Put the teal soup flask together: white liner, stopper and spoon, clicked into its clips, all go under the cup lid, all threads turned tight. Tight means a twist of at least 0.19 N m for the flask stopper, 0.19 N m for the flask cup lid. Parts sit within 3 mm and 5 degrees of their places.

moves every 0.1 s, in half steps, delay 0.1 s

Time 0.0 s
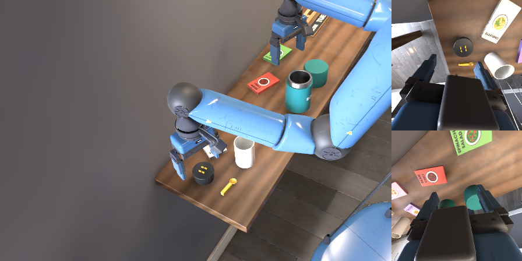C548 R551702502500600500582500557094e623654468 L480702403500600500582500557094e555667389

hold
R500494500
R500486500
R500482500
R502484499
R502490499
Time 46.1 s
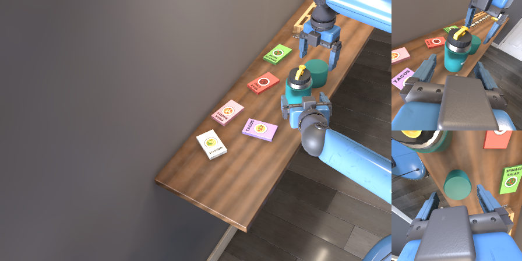C548 R573705496499600500429500571094e635645446 L554701454504534594600500496094e599662337

R500502500
R498500501500500500500
L498500501
R500500500
hold
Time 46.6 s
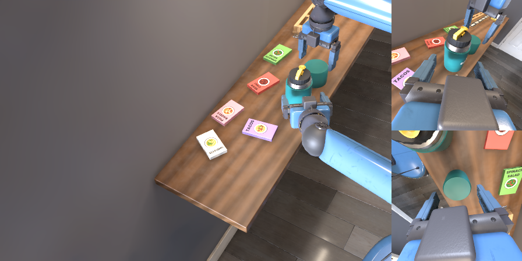C548 R572705496500600500429500570094e635645446 L554701454504534594600500496094e599662337

R500510500 L502502508
R501522502 L501504520
R501530502 L500508536
R499536503 L499510547
R498536501 L502512553
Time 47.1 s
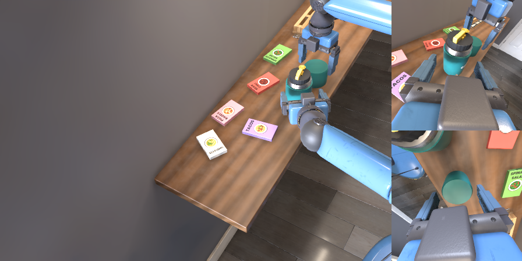C548 R572712496500600500429500570094e634644446 L554703461504534594600500496094e596661343

R500530500500500500471 L501512551
R502518499 L501510542
L502506530
L501502515
hold
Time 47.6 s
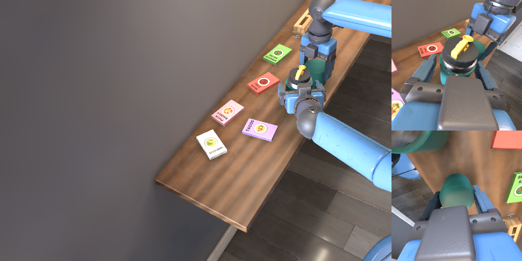C548 R572716496500600500429500570077e634644447 L554705472504534594600500496094e591660351

hold
L500500500500500500467
hold
hold
hold
hold
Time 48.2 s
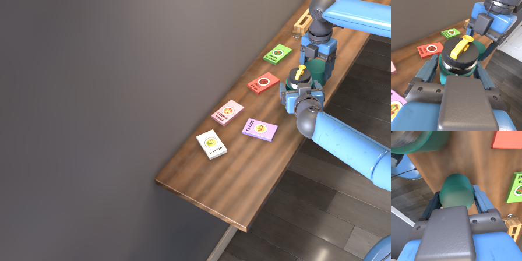C548 R572716496500600500429500570076e634644447 L554706472504534594600500496079e591660351

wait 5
L501498497
hold
hold
R499480498500490500500
R499458498500476500500
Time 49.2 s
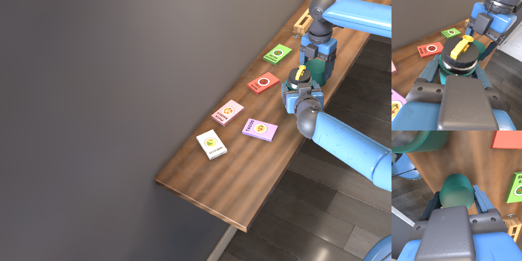C548 R572716496500600500429500570076e634644447 L554706471504534594600500496076e591660351

R496434493501456502500
R491416487501436502500
R486404480504422503500
R482398473504414503500
R476400465505414502500
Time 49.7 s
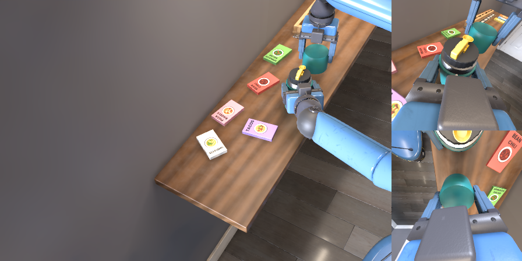C548 R570697494498600501404498529076e635646444 L554706471504534594600500496076e591660351

R469406455506414504500
R460422442506412504500
R452444430505414502500
R450480427504420498500
R457510432502430495500
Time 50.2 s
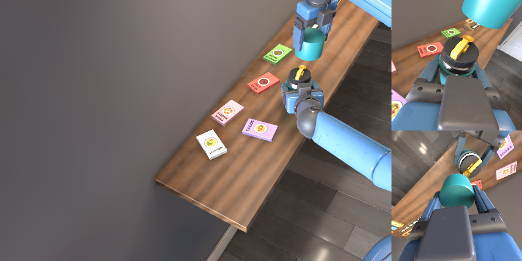C548 R561675480493600504415496448076e630644440 L554705471504534594600500496076e591660351

R475524454498454492500
R490524480496478491500
R499516494496492493500
R502508499498498496500
hold
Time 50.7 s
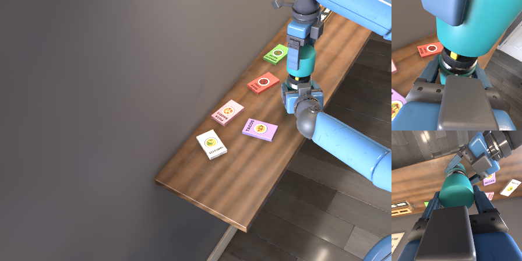C548 R554679469499600500440500420076e625642437 L554705471504534594600500496076e591660351

hold
R502498499500500500500
hold
R500502500
R499512498
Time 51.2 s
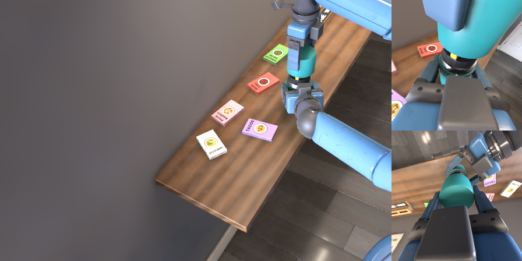C548 R554680469500600500440500420076e625642437 L554706471504534594600500496076e591660351

R498524496
R500536496
R499540498
R502534499
R502522499500508500500
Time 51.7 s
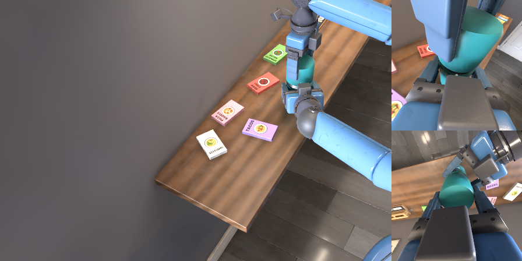C548 R554688469500600500440500420076e626643436 L554705471504534594600500496076e591660351

R500510500500546500500
R500504500500588500500
R500504500500606500500
R500504500500608500500
R500504500501610502500
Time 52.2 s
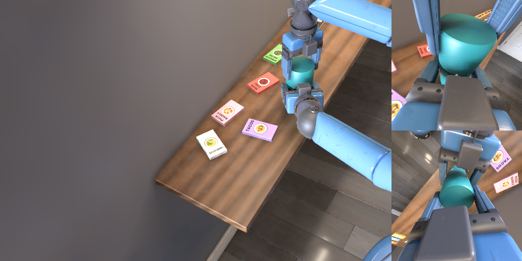C548 R554690469500600500404500473076e626643436 L554705471504534594600500496076e591660351

R500504500501610502500
R500504500500610500500
R500504500500610500500
R500504500501610502500
R500504500500610500500
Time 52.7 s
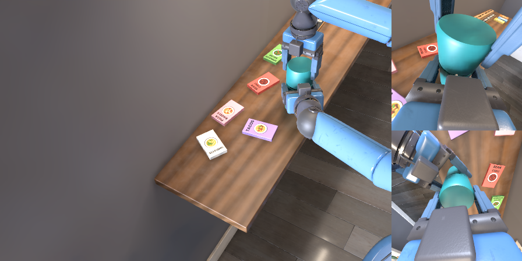C548 R554690469500600500436500577076e626643436 L554706471504534594600500496076e591660351

R500504500500610500500
R500504500500610500500
R500504500500610500500
R500504500500610500500
R500504500500610500500
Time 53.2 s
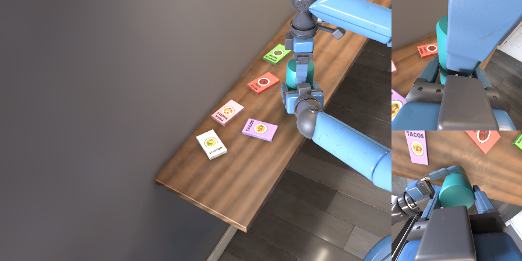C548 R554690469500600500524500597076e626643436 L554705471504534594600500496076e591660351

R500504500500610500500
R498504501500610500500
R498504501500610500500
R500504500500610500500
R500504500500612500500
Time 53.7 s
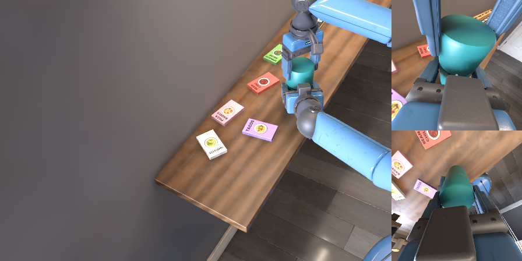C548 R554690469500600500596500528076e626643436 L554705471504534594600499496076e591660351

R500504500500610500500
R500504500500610500500
R500504500500610500500
R500504500500610500500
R500504500500610500500
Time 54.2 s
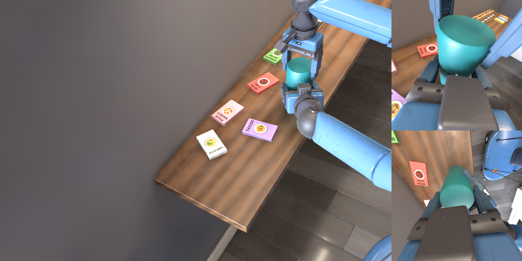C548 R554690469500600500564500423076e626643436 L554705471504534594600500496076e591660351

R500504500500610500500
R500504500498610501500
R500504500498602501510
R500504500500564500509
R500504500500522500500
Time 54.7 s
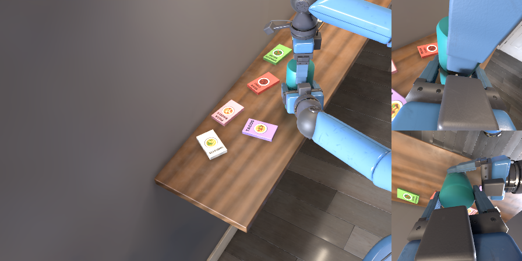C548 R554691469500600500480500402076e626643436 L554705471504534594600500496076e591660351

hold
hold
hold
hold
hold
R500498500500452500500
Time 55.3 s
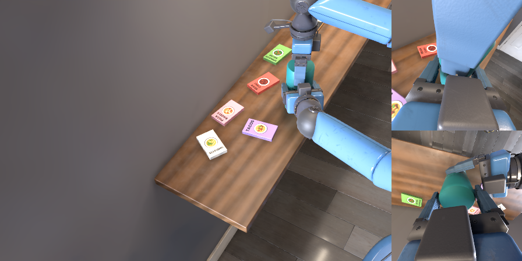C548 R554691469500600500479500402085e626643436 L554705471504534594600500496076e591660351

R500498500500402500500
R502498499500386500500
R502498499500384500500
R499498498500384500500
R499498498500384500500
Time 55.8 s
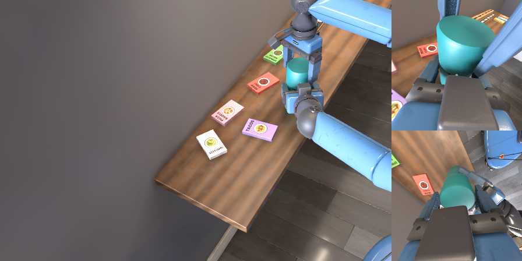C548 R554691469500600500565500424085e626643436 L554705471504534594600500496076e591660351

R502498499500384500500
R502498499500382500500
R500498500500384500500
R500498500500384500500
R500498500500384500500
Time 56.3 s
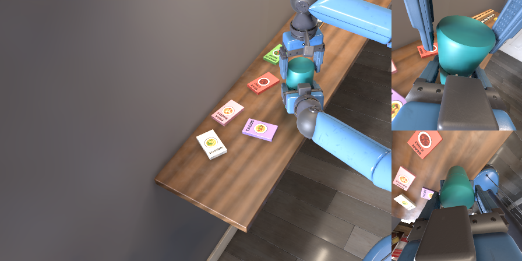C548 R554691469500600500593500536085e626643436 L554705471504534594600500496076e591660351

R502498499500384500500
R502498499500384500500
R500498500500384500500
R500498500500384500500
R500498500500392500479
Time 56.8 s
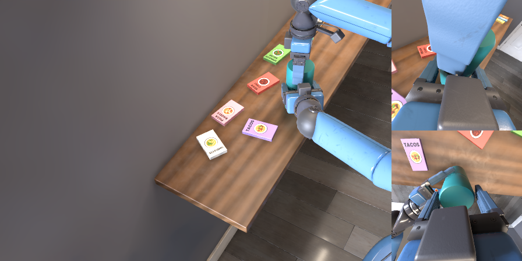C548 R554690469500600500508500600085e626643436 L554705471504534594600500496076e591660351

R502498499500434500500
R502500499500478500500
hold
R500500500
hold
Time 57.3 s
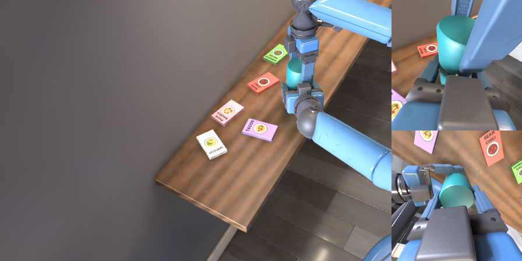C548 R554690469500600500479500598075e626643436 L554705471504534594600500496076e591660351

R500500500500508500500
R500500500500550500500
R500500500500594500500
R500500500500612500500
R500500500500616500500
